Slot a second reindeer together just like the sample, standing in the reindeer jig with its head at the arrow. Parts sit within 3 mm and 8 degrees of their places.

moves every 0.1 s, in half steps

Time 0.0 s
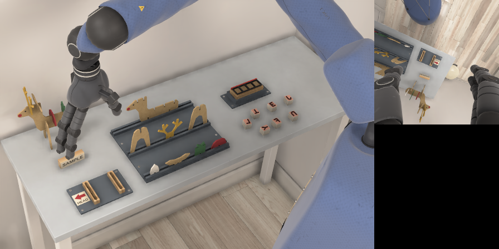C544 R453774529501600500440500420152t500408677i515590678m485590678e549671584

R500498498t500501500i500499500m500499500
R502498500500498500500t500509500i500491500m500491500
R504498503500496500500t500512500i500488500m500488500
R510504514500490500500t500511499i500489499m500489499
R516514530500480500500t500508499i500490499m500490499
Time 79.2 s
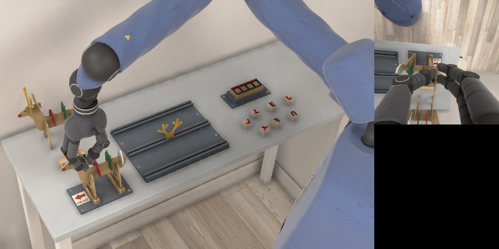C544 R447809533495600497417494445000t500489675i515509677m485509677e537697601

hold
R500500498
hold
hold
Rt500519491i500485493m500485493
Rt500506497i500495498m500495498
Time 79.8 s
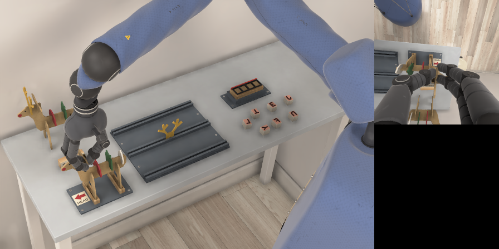C544 R447809533495600497417494445000t500489675i515509677m485509677e537697601

Rt500499500i500501500m500501500
Rt500498500i500502500m500502500
Rt500497500i500503500m500503500
Rt500496500i500504500m500504500
Rt500495500i500505500m500506500
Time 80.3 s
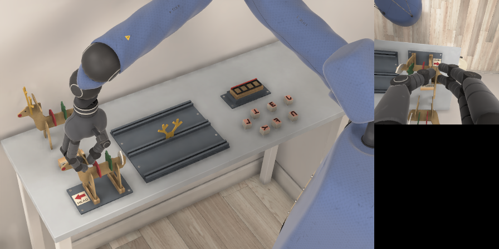C544 R447809533495600497417494445005t500485676i515513677m485512677e537697601

hold
Rt500498501
hold
Ri500501501m500501501
hold
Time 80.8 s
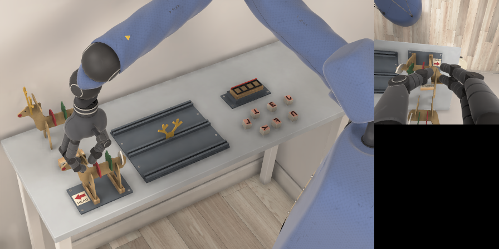C544 R447809533495600497417494445013t500481677i515517678m485517678e537697601

hold
Rt500499500
hold
hold
hold
R500492498e502496498
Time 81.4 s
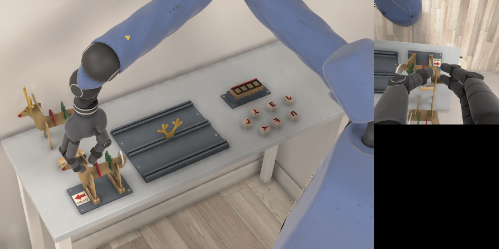C544 R447809533495600497417494445015t500481677i515518678m485518678e537697601

R500484498e505490497
R503470496e507486495
R504458499500498500500t500497500i500503500m500503500e510482497
R509460507500494502500e519482509
R519472521499486504500t500498500e529482522
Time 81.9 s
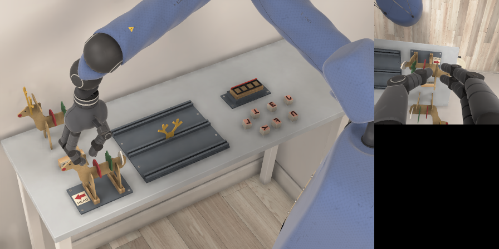C544 R448801534494600496418493443019t500479677i515520678m485520678e541692601

R541486542501472506500
R558494560503460510500
R569504574502452512500
R576514581502450512500e588498593
R577524583503448510500e592506593
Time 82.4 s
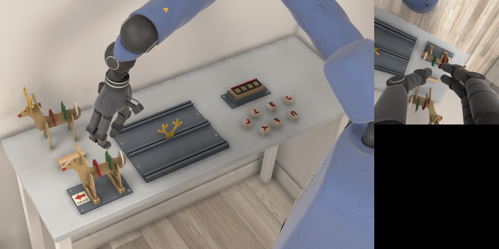C544 R463801552486599494446487417020t500478677i515521678m485521678e560689621

R576532581503446510500e594518594
R576542581502446512500e598528594
R574542581502448512500e599534588
R576542583502446512500e604538583
R576544583502446512500e608544579
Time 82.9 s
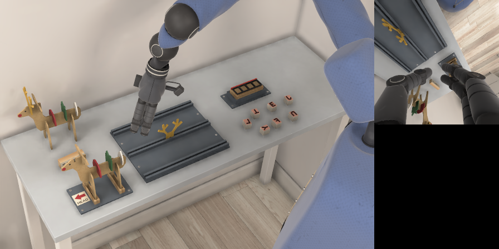C544 R483812574478597487495486401020t500478677i515521678m485521678e588695645

R576544583502446512500e611548574
R574542581502448512500e610550565
R570540576503450510500e607550557
R565536569503454510500e597548545
R549528553503464508500e574538532
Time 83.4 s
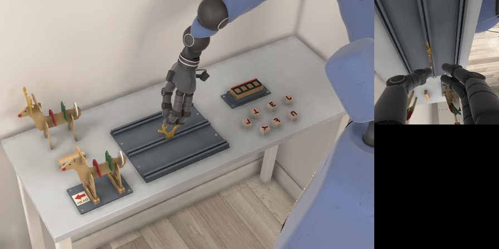C544 R503824596475594477543490410020t500478677i515521678m485521678e617708662

R537520539503474506500e554528521
R521512521502486502500
R509504507500494500500
hold
hold
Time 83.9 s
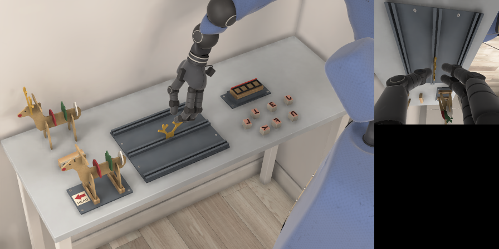C544 R508828602476594474555492417020t500478677i515521678m485521678e625712665

R500496498502500500500
hold
R500498498
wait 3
R499498496t500503499i500498499m500497499
R499500496t500507497i500494498m500494498
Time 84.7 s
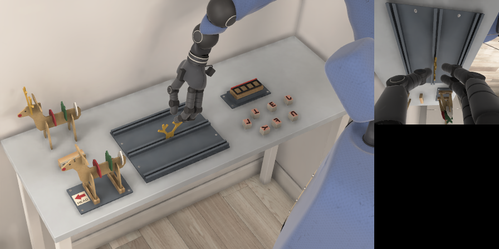C544 R508828602475594475555492417020t500478677i515520678m485520678e625711664

R499514496t500503499i500497499m500497499
R499526496t500507498i500494498m500494498
R499534496t500510496i500491497m500492497
R500534498t500499501i500500501m500500501e489518505
R500524498t500494503i500504502m500504502
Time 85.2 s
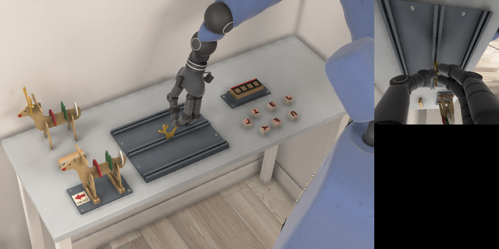C544 R508835602476594475555492417001t500489673i515512676m485512676e622715666

R503512496m500506503
Rm500503501
R500498498
Rt500504500i500496500m500496500
Rt500505500m500495500
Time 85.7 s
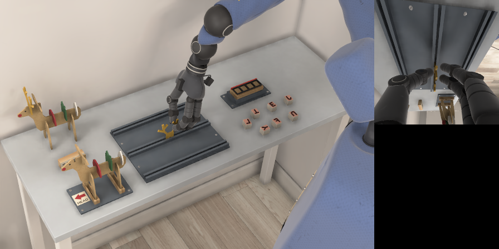C544 R508837602475594475555492417013t500482677i515517678m485517678e621716666

Rt500505500i500495500m500495500
Rt500505500i500495500m500495500
Rt500505500i500496500m500495500
Rt500505500i500495500m500495500
Rt500505498i500497499m500496499
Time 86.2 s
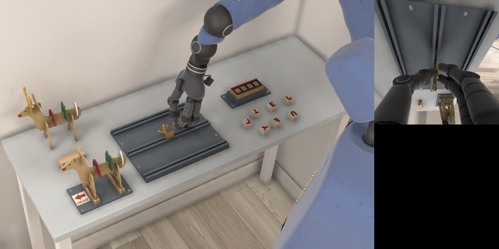C544 R508837602475594475555492417001t500488677i515511678m485511679e621716666

Rt500515492i500489495m500489494
Rt500524486i500482491m500481490
Rt500526485i500479489m500480489
Ri500478489m500480490
hold
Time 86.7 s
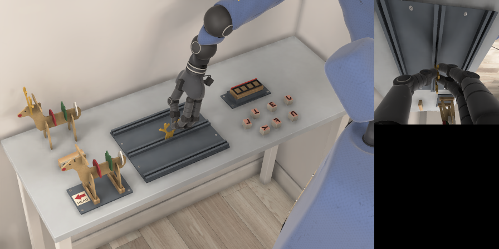C544 R508837602476594475555492417000t500491675i515511678m485508677e621716666

Rt500523487
Rm500482491
hold
hold
R501492496
R501488496
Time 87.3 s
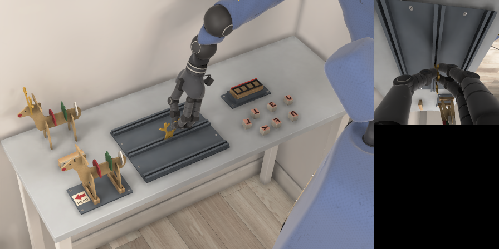C544 R508837602475594476555492417000t500492675i515510678m485507677e621715666

R500474498
R501458496t500520489i500478489m500486493
R495444491500502498500m500487494
R486432482500508498500e502466486
R471426464500520500500e489458480
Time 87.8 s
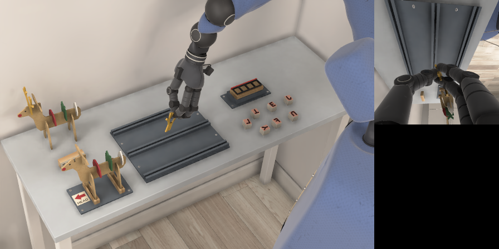C544 R506823600475594476551492414000t500494674i515509677m485504676e623709663

R459426448500530500500e465456473
R445424432500540500500e442450464
R434424422500546500500e428444454
R432426418500546500500e419442443
R432424418500548500500i500477488e416440434
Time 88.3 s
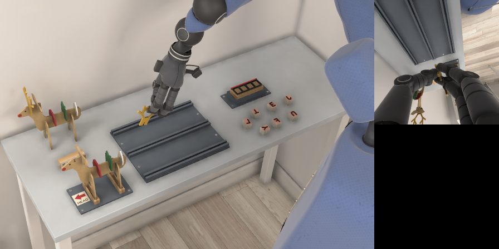C544 R489803581468594488513492401000t500494674i515509677m485504676e606694651

R432426420500548500500e415440428
R430430418500550500500e410442417
R430444418500548500500e409450413
R430458418500548500500e405458408
R430474418500548500500e400468404
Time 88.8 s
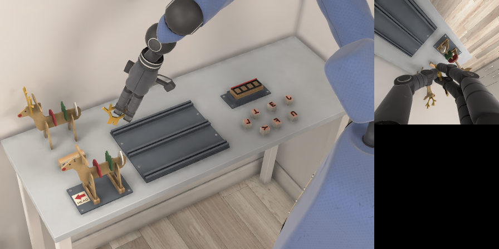C544 R470788560467594504468492406000t500494674i515509677m485504676e581678627

R430486418502548502500e399480397
R430494418502548502500t500519490e397488393
R431496416500548500500e400496390
R434498420500546500500e408502391
R439500427502544502500e418510394
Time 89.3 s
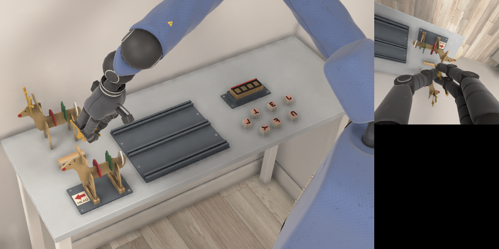C544 R451787539473595518430493429000t500494674i515509677m485504676e554674597

R448500438502536502500i500476487e432514408
R460504450502528502500e453502415
R474514468500520502500e473490428
R485520480500510502500e484498457
R495516491500504500500
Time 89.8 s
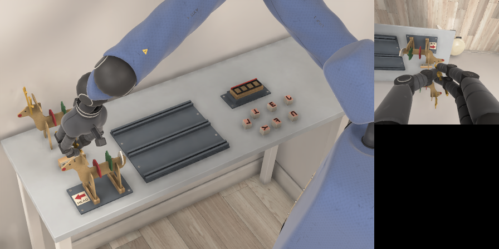C544 R443791529477594524417493445000t500494674i515509677m485504676e543674576

R500510498
R502504500500500502500
R502500498
hold
hold
hold
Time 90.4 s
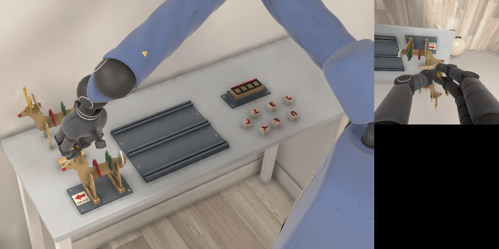C544 R442792530476594524417493445000t500494674i515509677m485504676e542675576

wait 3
R502498500
Ri500475486m500488494
hold
hold
R500498498500502498500
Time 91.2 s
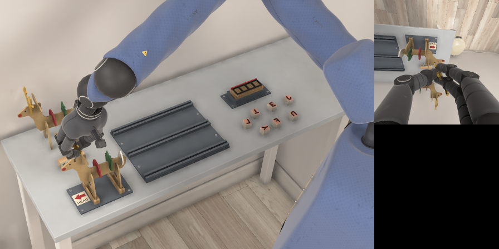C544 R443792530476594524417493445000t500494674i515509677m485504676e542675577

R500498498498504498500
R500498498496504497500
R502498500496506499500
R502498500496506499500
R500498498496506497500
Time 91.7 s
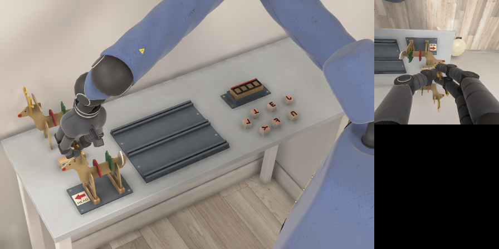C544 R443792530479595522414492449000t500494674i515509677m485504676e542676578

R500498498496506497500
R500498498496506497500
R500498500496506497500
R502498500496504497500
R502500500496504497500
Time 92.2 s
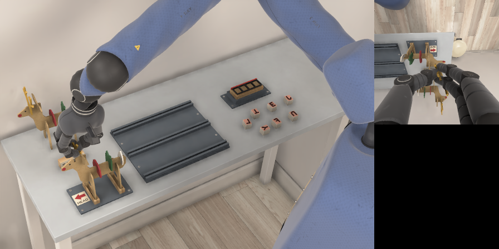C544 R443792530482597519411493454000t500494674i515509677m485504676e541678579

R502500500496506497500t500519490m500489495
R500498498498506498500
R500498498498506500500
R500498498496506499500
R500498500496506497500
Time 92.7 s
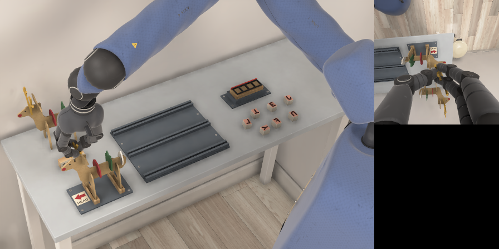C544 R443793530485597517409493459000t500494674i515508677m485504676e540679581

R500498500496506497500
R502498500496506497500i500474485
R502498500496506497500
R500498500496506497500
R500498500496504497500
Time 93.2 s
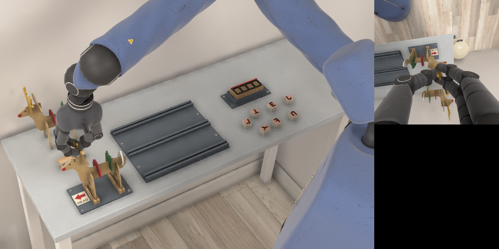C544 R443793531488598514407494465000t500494674i515508677m485504676e539681582

R500498498496504497500
R502498498496506499500
R502498500496506499500
R500498500496506497500
R500498500496506497500
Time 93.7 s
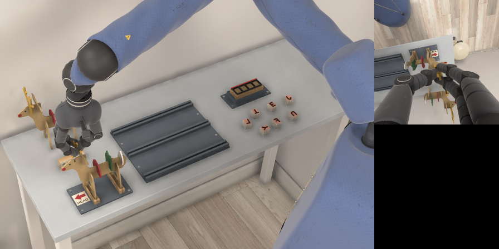C544 R442793531491599511405494470000t500493674i515508677m485504676e539683584

R500500498498506498500
R502498498498506498500
R500498498496506497500
R500498500496506497500e497506506
R500500500496504497500e500498500
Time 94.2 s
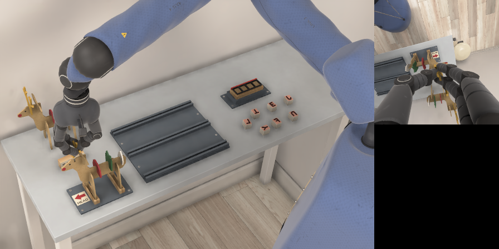C544 R442793532493599509403496476000t500493674i515508677m485504676e538684585

R502500498496504499500e505494497
R502498498496506499500e505492495
R500498500496506497500e503494494
R500496500496506497500
R500498500496506497500
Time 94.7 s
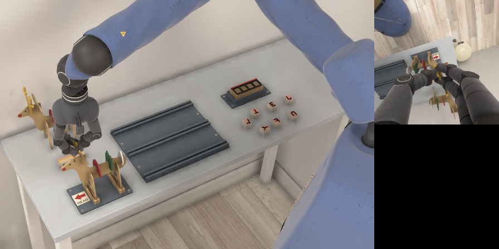C544 R442793532496600505402497481000t500493674i515508677m485504676e539682584

R502498500496506497500
R502498498496506499500
R500498498496506499500
R500498500496504497500
R500498498496504497500
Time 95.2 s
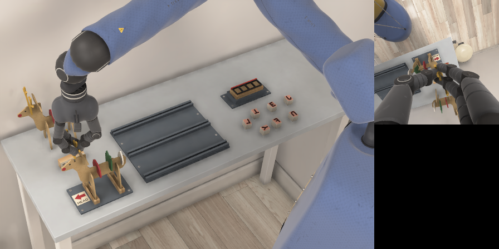C544 R443793532498600502401498486000t500493674i515508677m485504676e539684586

R500500498496506497500
R502500498496506497500t500518491i500473484
hold
R500498498500502500500
R500498498
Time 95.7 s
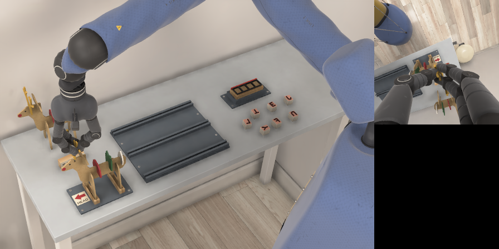C544 R442793532499600499401499490000t500493675i515508676m485504676e538685588

hold
hold
Rm500490496
hold
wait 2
R501498496500502498500
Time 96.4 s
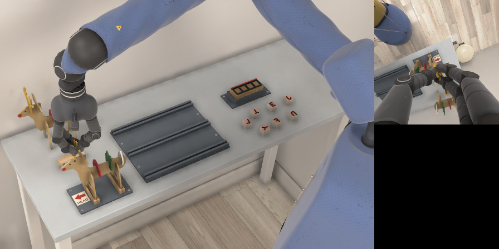C544 R442793532499600499401499490000t500493675i515508676m485504676e538685588

R501498494505504497500
R501502494507506495500
R501508494505506497500
R501514496505504497500
R500514498502502498500
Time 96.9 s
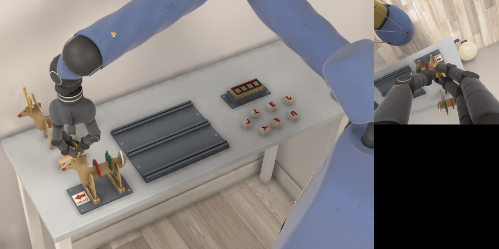C544 R442795532503600503400503494000t500493675i515508676m485504676e536686583

R501512496
R502508498
R502504498
hold
hold
hold
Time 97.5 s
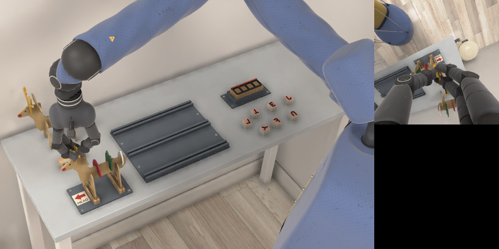C544 R442798532503600503400503495000t500493675i515508676m485504676e535687583

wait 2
R502498498502500500500
hold
R503502496502500500500
R503506496502500500500
R502510498
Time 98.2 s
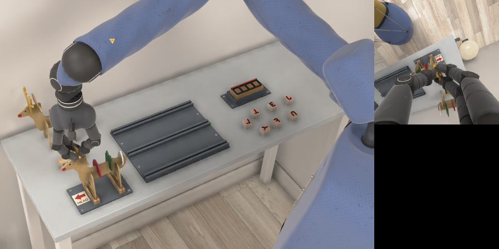C544 R443799532503600505400503495000t500493675i515508676m485504676e534687583

R500512498e493504493
R500510498e493504493
R502508498e494508499
R502504498500500500500e494510501
hold
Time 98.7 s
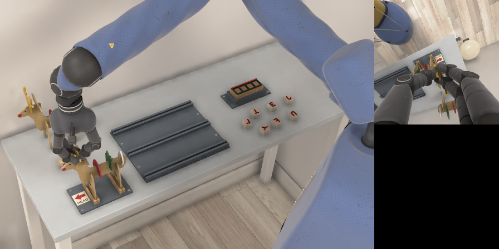C544 R443802532503600505400503495000t500493675i515508676m485504676e534688582

R500498498
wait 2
Rt500514493i500480489m500492496
Rt500505498i500493497m500497499
Rt500499500i500501500m500501500
Rt500498500i500502500m500502500
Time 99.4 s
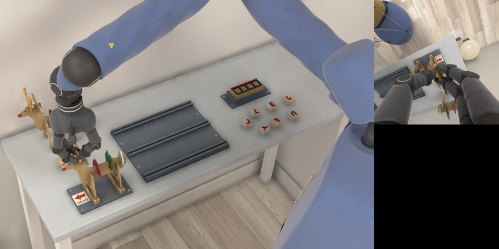C544 R443802532503600505400503495000t500492675i515509677m485504677e534688582

Rt500497500i500503500m500504500
Rt500496500i500503500m500505500
Rt500490501i500509501m500512501
Ri500507501
hold
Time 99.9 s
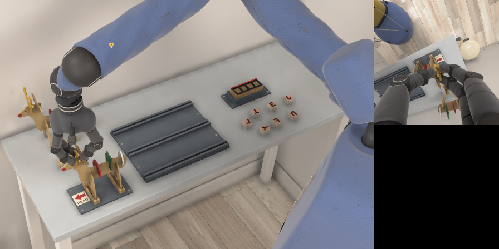C544 R443802532503600505400503495011t500483676i515517678m485515677e534688582

hold
Rt500495500i500504500m500505500
R499498496t500489500i500511500m500512500
R497498495
R497498494
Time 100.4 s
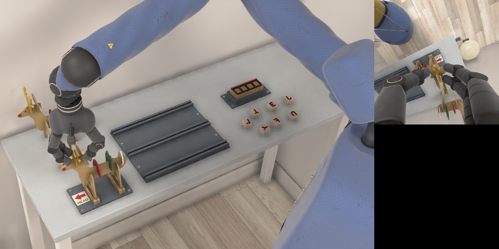C544 R442802532503600505400503495032t500472676i515526678m485526678e533688582

R497496495t500497500
R499496496
hold
hold
hold
R502494498
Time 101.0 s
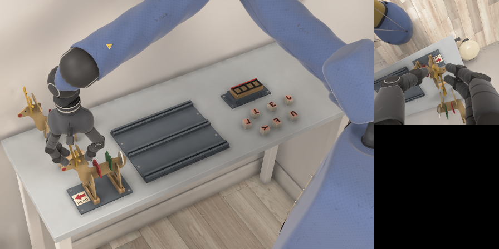C544 R442801531503600505400503495038t500469676i515529678m485529678e533688581

R502484498
R502464498
R502442498t500495500i500505500m500505500e515470482
R506428503500498500500t500487500i500514500m500513500e530446470
R517424510500494500500t500480500i500521500m500520500e542440475
